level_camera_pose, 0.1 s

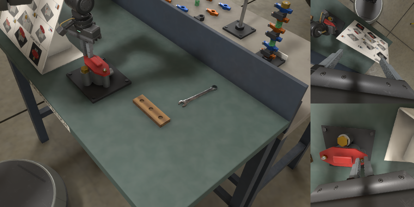R -230 709 940, 0 100 0, -85 0 53, 12. L -437 356 1087, 0 100 0, -86 0 50, 110. Base. Camera 803, 2 72 70, 100 -2 0
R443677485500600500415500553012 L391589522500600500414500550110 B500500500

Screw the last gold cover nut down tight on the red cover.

R442677485500600500415500553022
